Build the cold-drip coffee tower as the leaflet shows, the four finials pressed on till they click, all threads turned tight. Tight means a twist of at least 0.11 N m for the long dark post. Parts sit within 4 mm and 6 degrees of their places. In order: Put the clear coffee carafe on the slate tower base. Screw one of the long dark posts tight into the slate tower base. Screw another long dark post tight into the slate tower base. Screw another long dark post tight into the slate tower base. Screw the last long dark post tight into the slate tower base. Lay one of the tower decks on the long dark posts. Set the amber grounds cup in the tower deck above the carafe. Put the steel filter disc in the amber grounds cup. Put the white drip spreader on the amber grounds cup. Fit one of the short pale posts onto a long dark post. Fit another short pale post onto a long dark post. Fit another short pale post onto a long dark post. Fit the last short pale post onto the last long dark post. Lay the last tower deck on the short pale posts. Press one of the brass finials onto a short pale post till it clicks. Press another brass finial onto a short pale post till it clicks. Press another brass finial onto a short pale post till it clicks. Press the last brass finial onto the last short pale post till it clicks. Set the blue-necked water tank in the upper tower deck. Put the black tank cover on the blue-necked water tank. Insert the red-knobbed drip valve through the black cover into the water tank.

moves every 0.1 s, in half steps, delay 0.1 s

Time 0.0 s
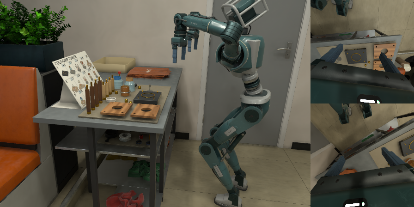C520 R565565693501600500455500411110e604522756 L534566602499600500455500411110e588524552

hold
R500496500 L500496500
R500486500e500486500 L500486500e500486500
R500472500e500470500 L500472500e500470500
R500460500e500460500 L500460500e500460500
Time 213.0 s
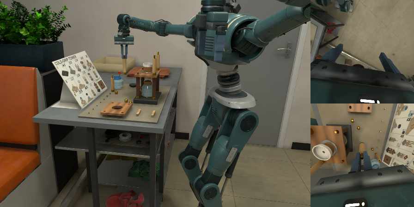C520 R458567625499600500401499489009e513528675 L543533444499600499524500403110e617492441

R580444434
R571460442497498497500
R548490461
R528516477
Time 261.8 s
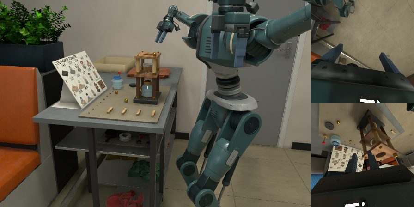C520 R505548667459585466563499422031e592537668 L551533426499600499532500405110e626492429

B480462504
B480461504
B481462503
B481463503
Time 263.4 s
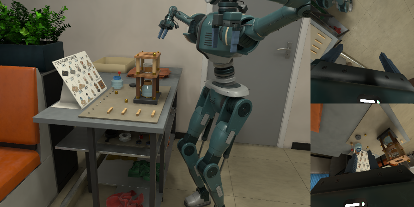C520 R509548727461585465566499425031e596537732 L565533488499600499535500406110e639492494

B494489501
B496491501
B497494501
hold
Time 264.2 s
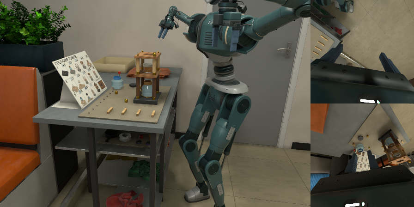C520 R509548733461585464566499425031e596537738 L566533494499600499536500407110e640492500

hold
hold
R500468500
R500434500
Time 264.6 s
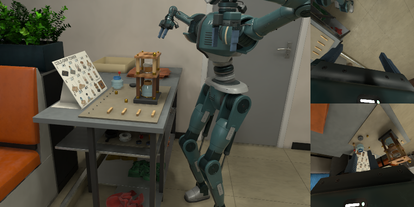C520 R509547733461585464566499425031e596537738 L566533494499600499536500407110e640492500

R499406498e468460517
R496392493500498500500e466436517
R485410469502492499500e475424509
R471442443502488499505e471432506
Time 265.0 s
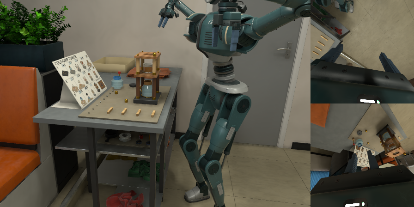C520 R509526731461585464567499426031e590527741 L566533495499600499536500407110e640492500

R457484416501482497500e470448505
R448520398499476498500e464466506
R445536393499476498500
R446540395500476500500
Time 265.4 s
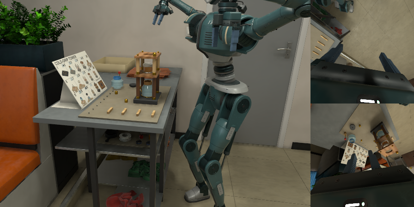C520 R499525712469586459577498437036e583515742 L566533494499600499536500407110e640492500

R447542394498476501500
R446542392497476499500
R447542394497476499500e398516503
R445542393498476501500e385526494
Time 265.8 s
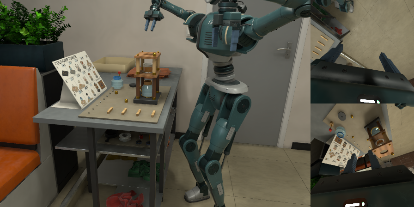C520 R486535685479586453589497454036e560516745 L566533495499600499536500407110e640492500

R445542393497474502500e382532485
R446542392497476502500
R446542392496476500500
R445540393494476502500
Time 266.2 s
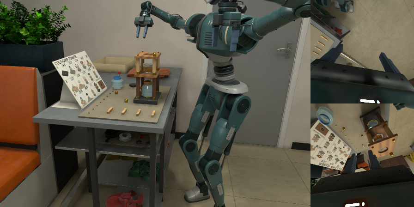C520 R476543665487585449595496469036e540521741 L566533495499600499536500407110e640492500

R445540393495476503500
R446540395495478503500
R445540393493478504500e414540424
R445542393493476504500e422532417
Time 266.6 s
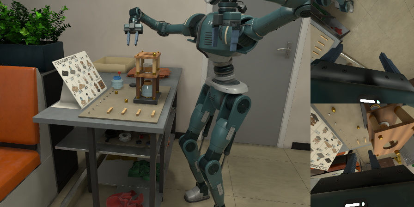C520 R464552641496582443599496487036e515533727 L566533495499600499536500407110e640492500

R445542393492476505500
R447546396492478505500
R457562409493482504500
R469580425493484504500
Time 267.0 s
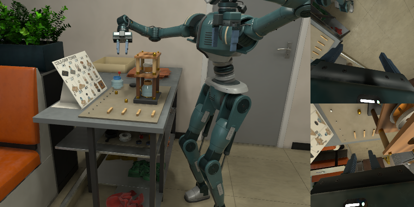C520 R453562618505578438600498505036e500540708 L566533494499600499536500407110e640492500

R488604455496490505500
R508618486498496504500
R520624502
R524624508
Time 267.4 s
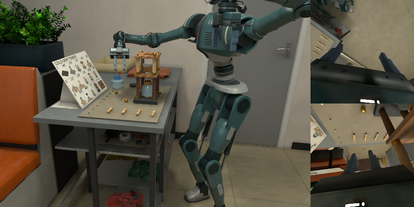C520 R452585609508577436599500511036e498550700 L566533494499600499536500407110e640492500

R524622511
R523616509
R519596507
R512570504
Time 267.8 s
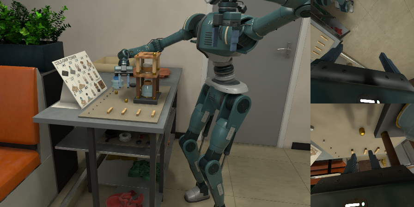C520 R457612611507577436599500511036e503560702 L566533495499600499536500407110e640492500

R504536502
hold
hold
hold
hold
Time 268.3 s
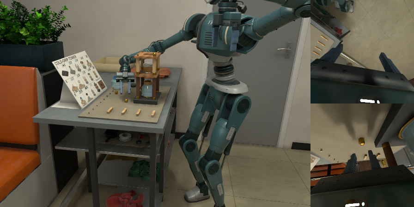C520 R458618611507577436599500511036e505563701 L566533495499600499536500407110e640492500

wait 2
R505520497
R508538495501498497500
R507544496
R501538497
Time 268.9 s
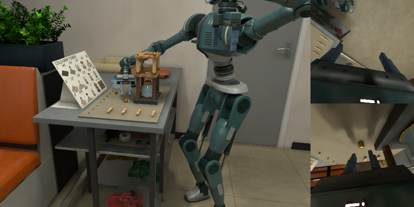C520 R459623611508577436599499512036e505565700 L566533495499600499536500407110e640492500

R500530500
R500520500
R500512500
hold
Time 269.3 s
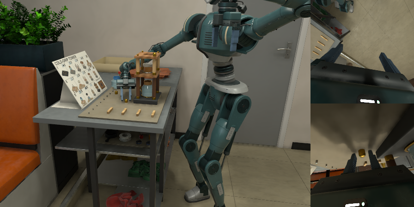C520 R459630610509577436599499512036e506568697 L566533495499600499536500407110e640492500

hold
R500498500500500500464
hold
hold
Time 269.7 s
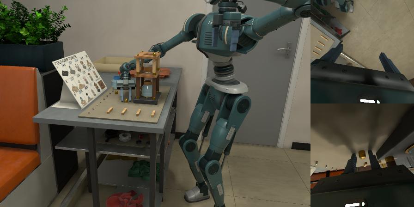C520 R460630610509577436599499512031e506568697 L566533495499600499536500407110e640492500

hold
hold
hold
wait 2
R497468499
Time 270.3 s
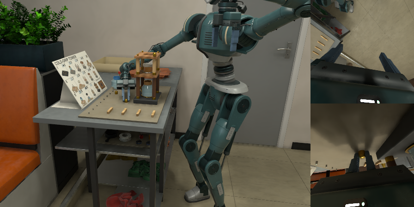C520 R459630610509577436599499512019e506568697 L566533495499600499536500407110e640492500

R494430499
R488400496
R484386493
R480380494
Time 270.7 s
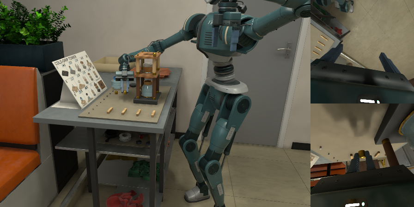C520 R457613610508577436599499512019e504563700 L566533495499600499536500407110e640492500

R479376492
R480376491
R481378493
R487378494501494502500
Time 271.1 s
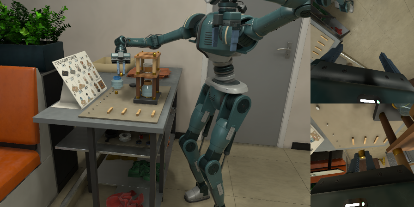C520 R452582608508577437599499512019e498550699 L566533495499600499536500407110e640492500

R500384496504482502500
R528400499508458502500
R555424501512436504500
R569450504511424503500
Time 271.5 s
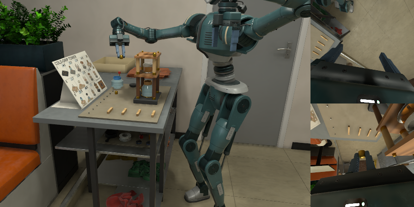C520 R456562608521580443594500535019e493542694 L566533495499600499536500407110e640492500

R575468507505422497500
R576478509497422492500e489480467
R571486507494428490500e491468478
R551496506494446490500e495468489
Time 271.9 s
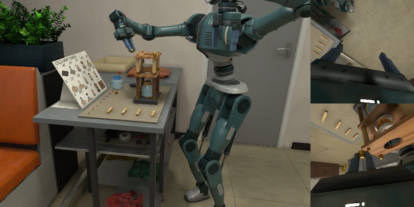C520 R474554610552579468554498584019e489534685 L566533495499600499536500407110e640492500

R532506506496466493500e498484494
R515506502498486497500e500494500
R504504500499496498500
hold
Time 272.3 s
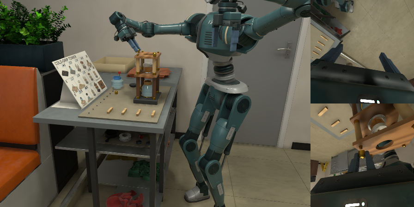C520 R479555611559577475540499592019e489531684 L566533495499600499536500407110e640492500

hold
hold
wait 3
R500504500
R500506500
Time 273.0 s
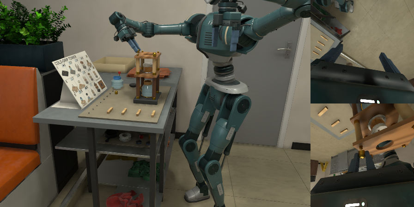C520 R478555610559577475540499592019e489531684 L566533495499600499536500407110e640492500

R498508501
R498510501
R500510500
R500510500
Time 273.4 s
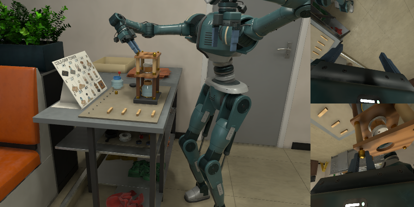C520 R478557611559576475540499592019e489532684 L566533495499600499536500407110e640492500

R500510500
R500510500
R503510501498500501500
R504512500
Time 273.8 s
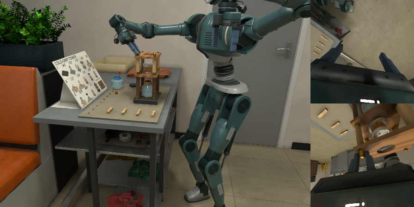C520 R478559610559576475540499592019e489533684 L566533495499600499536500407110e640492500

R504516500
R503522498
R503526498
R498500501500500500500
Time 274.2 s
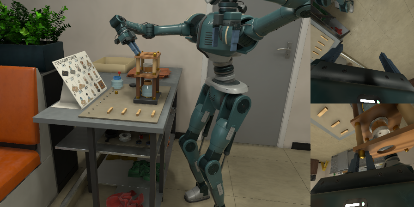C520 R479559610559576474540501592019e489533685 L566533495499600499536500407110e640492500

R497500502503500501500
hold
hold
hold
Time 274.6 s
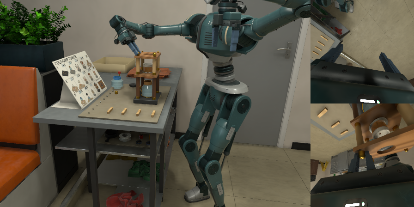C520 R479559610559576474540500592019e489533685 L566533494499600499536500407110e640492500

hold
R498500501500500500512
hold
hold
hold
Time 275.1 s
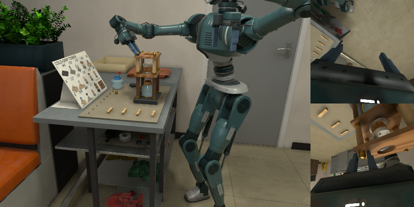C520 R478559611559576474540500592030e489533685 L566533495499600499536500407110e640492500

hold
hold
R500470504501500502500
R500442514503500505500e500454512
R498450549507500512500e508452540
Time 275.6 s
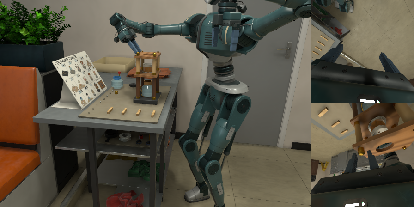C520 R478555611558577475540500592031e489532685 L566533495499600499536500407110e640492500

R497474585510500520505e520466570
R495506609512500526500e533482590
R496526621514500529500e542494597
R494534622514500529500e554498596
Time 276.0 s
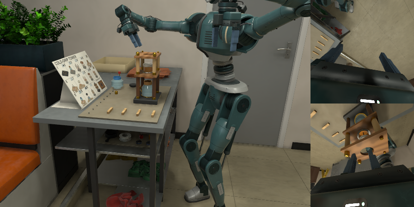C520 R477552631544588481541499591036e493524699 L566533495499600499536500407110e640492500

R493536625514498529500e561498594
R493536625515498531500e568506589
R494534622515500531500
R494540622514500529500
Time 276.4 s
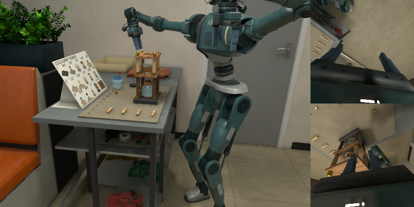C520 R476560662519598492540500591036e511525724 L566533495499600499536500407110e640492500

R494548615514500526500
R496560588511500521500
R497572559507500515500
R498582534505500508500
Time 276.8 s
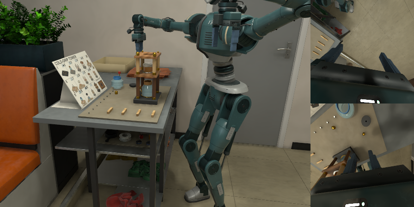C520 R475572681504600499540500591036e524526734 L566533495499600499536500407110e640492500

R500586514
R499588503501500502500
R498588501
R500588500
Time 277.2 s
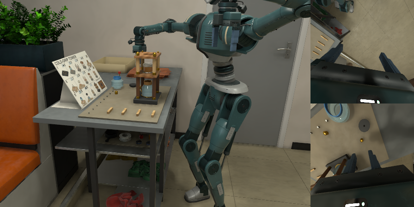C520 R474593684501600501540499591036e528528736 L566533495499600499536500407110e640492500

R500588500
R500590500
R500586500
R500568500
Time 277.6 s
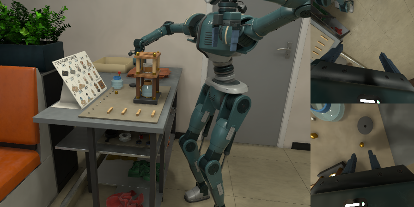C520 R474611684501600501541499591036e525531735 L566533495499600499536500407110e640492500

R500546500
R500526500
R500508500
hold
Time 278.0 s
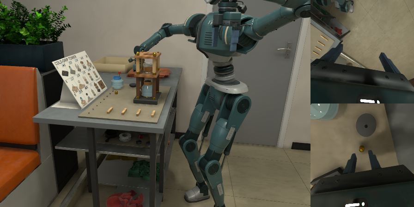C520 R474620684501600500541499591036e523534733 L566533495499600499536500407110e640492500

hold
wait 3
R497530499500498500500
R496558500e483512487
R498556501
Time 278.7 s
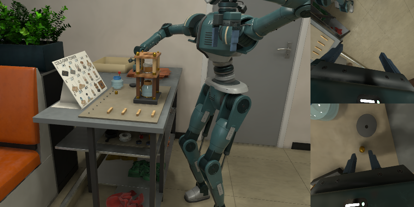C520 R474622684501600500540499592036e522535732 L566533494499600499536500407110e640492500

R497536499498500501500
R500518500
hold
R500500500
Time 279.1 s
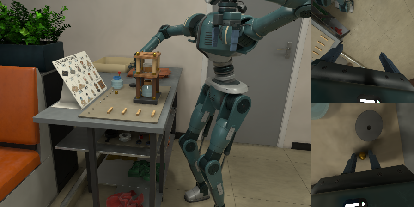C520 R474631684501600500540500592036e519537730 L566533495499600499536500407110e640492500

R500500500501500502464
hold
hold
hold
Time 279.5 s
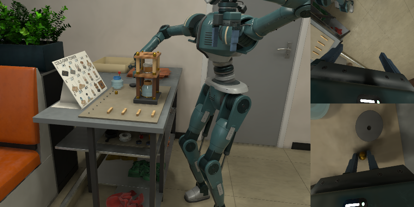C520 R474631684500600500540500592024e519537730 L566533495499600499536500407110e640492500

hold
hold
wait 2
R500474500
R500446500
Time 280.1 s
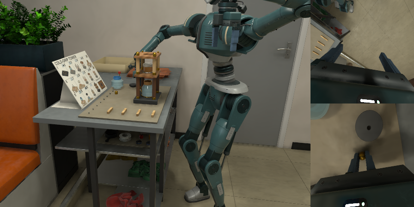C520 R474631684500600500540500592019e519537730 L566533495499600499536500407110e640492500

R500416500
R500396500
R502386499499500498500
R501384497
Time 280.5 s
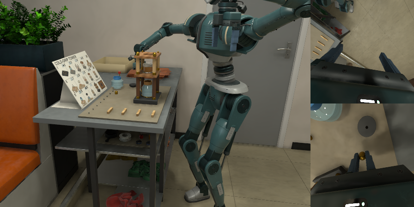C520 R474614684499600500540500592019e524532734 L566533495499600499536500407110e640492500

R503384493
R510388486501502497500
R525396468501506497500
R537408446500508500500
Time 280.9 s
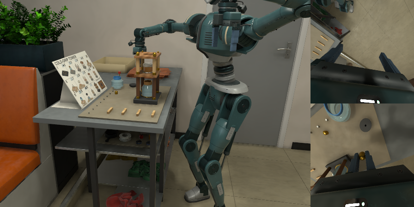C520 R475588682500600500540500591019e528528736 L566533495499600499536500407110e640492500

R548422430500512500500
R554434421499514498500
R558440419499514498500e452486469 Le500500500
R558442416499514498500
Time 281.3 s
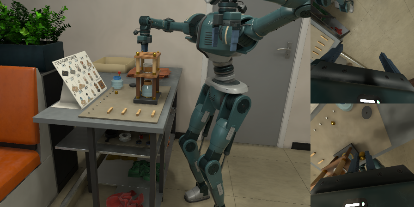C520 R485570668500600500548500588019e523527733 L566533495499600499536500407110e640492500

R560442415499514498500
R558446416499514498500
R552456425499512498500
R547470435499510498500
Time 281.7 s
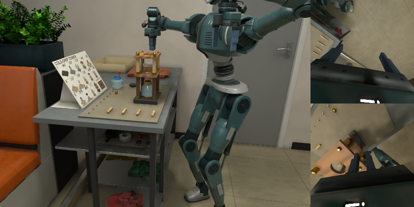C520 R498557650500600500557500582019e510523723 L566533495499600499536500407110e640492500

R533498455499508498500
R517520475
R506518491
hold
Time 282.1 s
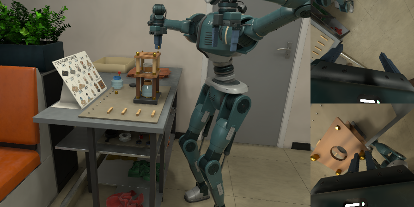C520 R505556640500600500562500579019e502521713 L566533494499600499536500407110e640492500

hold
hold
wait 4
R498504501503502501500
R498506501
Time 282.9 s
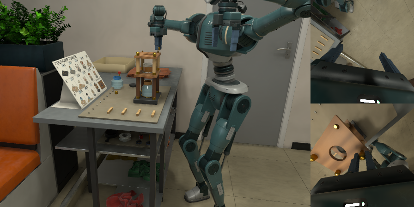C520 R506557640500600500562500579019e502521714 L566533495499600499536500407110e640492500

R500508500
R501510502
R501510502e503500505
R500510500e503496505
